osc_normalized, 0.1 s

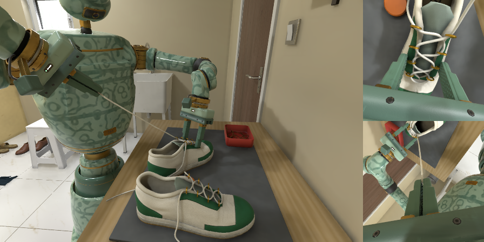R 442 -175 310, -4 78 -62, -44 -57 -69, 2. L 515 100 92, -3 -26 -96, -99 11 0, 52. Base. Camera 871 -385 406, -59 72 -37, 77 64 0

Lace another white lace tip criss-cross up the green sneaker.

[-0.002, -0.018, 0.017, 0.000, 0.000, 0.000, 0.99, 0.000, 0.000, 0.000, 0.000, 0.000, 0.000, 0.17, 0.000, 0.000, 0.000]
